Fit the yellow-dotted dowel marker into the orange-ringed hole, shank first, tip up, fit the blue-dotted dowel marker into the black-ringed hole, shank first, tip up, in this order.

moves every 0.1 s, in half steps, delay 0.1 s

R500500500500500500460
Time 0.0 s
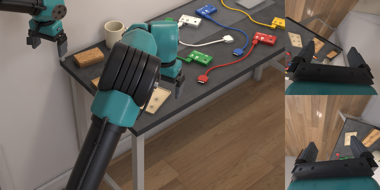C543 R516746520500600501411500546094 L425742563500600500411500546094

R499504505500500500460
R499512514500500500460
R497526530500500500460
R495542547500500500460
R495556561500500500461
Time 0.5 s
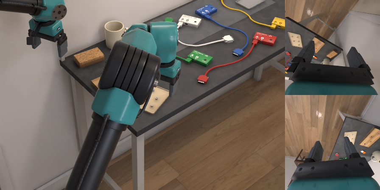C543 R516751524500600501411500546056 L425742563499600500411500546094

R493566574
R491572580
R491574582
R492574581
R492574577
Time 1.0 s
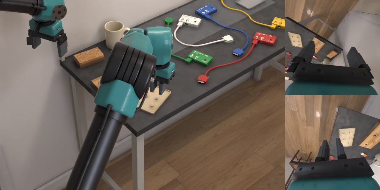C543 R513771547500600500411500546022 L425742563499600500411500546094

R493578574500500500500
R494578564
R496574551
R496568540
R498554529
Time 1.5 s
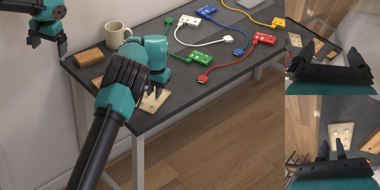C543 R511792563500600500411500546022 L425742563499600500411500546094

R500538519
R500524512
R499512505
R501504502
R500502500
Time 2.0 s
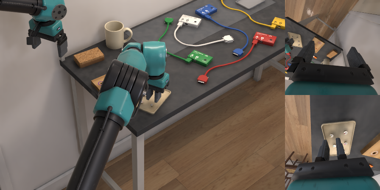C543 R511798566500600500411500546022 L425742563500600500411500546094

hold
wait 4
R499508498
R499516498
R499522498
R499522498
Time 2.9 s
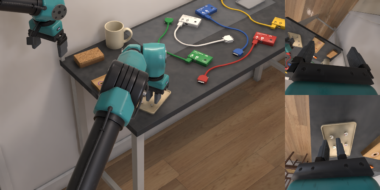C543 R511800566500600500411500546022 L425742563500600500411500546094

R499518498
hold
R500502500
R500502500500500500486
hold
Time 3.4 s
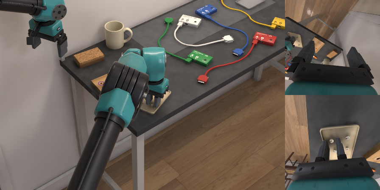C543 R511803566500600500411500546022 L425742563500600500411500546094

hold
hold
hold
hold
R500500500500500500512
hold
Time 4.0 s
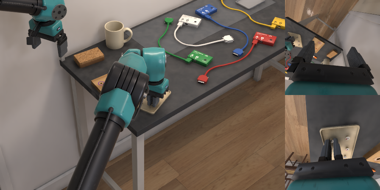C543 R511804566500600500411500546011 L425742563500600500411500546094

hold
hold
R500498500505500497500
R501496502514500492500
R502492503521500488500
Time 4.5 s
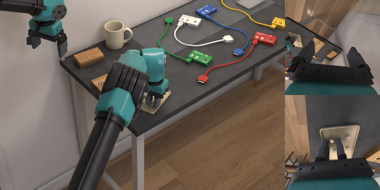C543 R511803566503600505411500546022 L425742563500600500411500546094

R502492503526500485500
R503488501532500483500
R503488501532500483500
R501490502527500486500
R498496501520500491500
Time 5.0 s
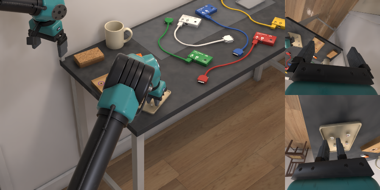C543 R511800567517594531411501546022 L425742563500600500411500546094

R497498499513498495500
hold
hold
hold
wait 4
R500504500
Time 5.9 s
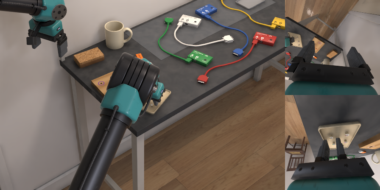C543 R511800567519591536411500546022 L425742563500600500411500546094

R502508499
R502508499
R501504502
R501502502
R500502500
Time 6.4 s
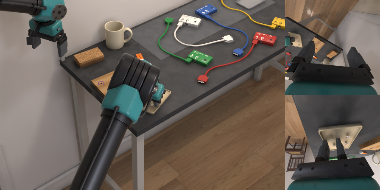C543 R511802567519591536411500546022 L425742563500600500411500546094

R500500500500500500486
R500500500
hold
hold
hold
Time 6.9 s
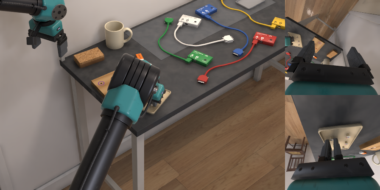C543 R511802567519591536411500546010 L425742563500600500411500546094

R500500500500500500497
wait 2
R497490502
R493480509
R482472525
R465472544
R450478565
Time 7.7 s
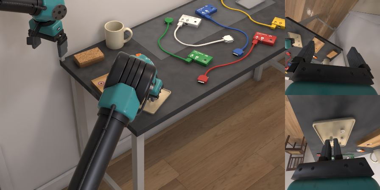C543 R508797570518591536411500546010 L425742563499600500411500546094

R443488576
R437496582
R435500583
R438502581
R445504572
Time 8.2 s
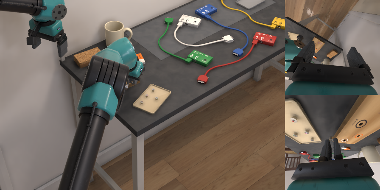C543 R492795592518592536411500546010 L425742563499600500411500546094

R452504564
R460504554
R471504541
R479504527
R489502513
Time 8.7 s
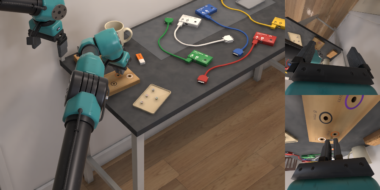C543 R480796607518592536411500546010 L425742563499600500411500546094

R497502506
R500500504
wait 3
R500500500
hold
hold
R500502500
R497506499496500498500
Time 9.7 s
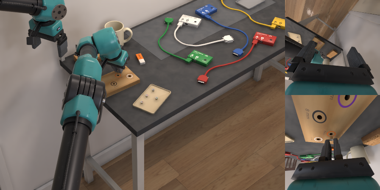C543 R479796608519591536411500546010 L425742563500600500411500546094

R497510499
R498510501
R503504501
R500504500
hold
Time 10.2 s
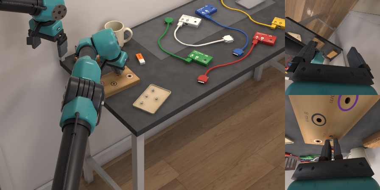C543 R479798608520592534411502546010 L425742563500600500411500546094

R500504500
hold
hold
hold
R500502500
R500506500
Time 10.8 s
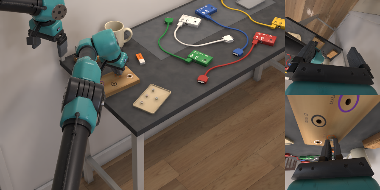C543 R479799608520592534411502546010 L425742563500600500411500546094

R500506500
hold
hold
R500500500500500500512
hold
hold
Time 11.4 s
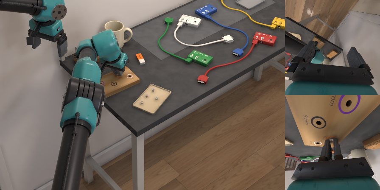C543 R479800608520592534411502546014 L425742563500600500411500546094

hold
hold
hold
R503492498
R509482495
R528474484497500502500
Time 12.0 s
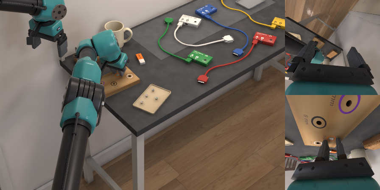C543 R479798607520592534411502546022 L425742563500600500411500546094

R547476470491500505500
R568484458490500506500
R580492450488500507500
R584500450486502508500
R575506453486500508500
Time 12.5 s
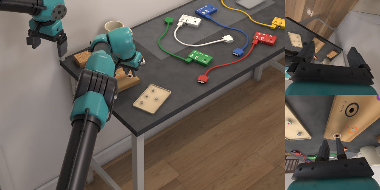C543 R496794597515595527411501546022 L425742563500600500411500546094

R564510460488500507500
R556512465488500507500
R537514476488500507500
R525510483488500507500
R513506490491500505500
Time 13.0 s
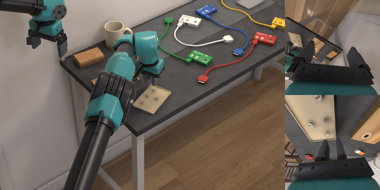C543 R511797588508598515411500545022 L425742563500600500411500546094

R506504494
hold
R502500499
hold
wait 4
R500506500
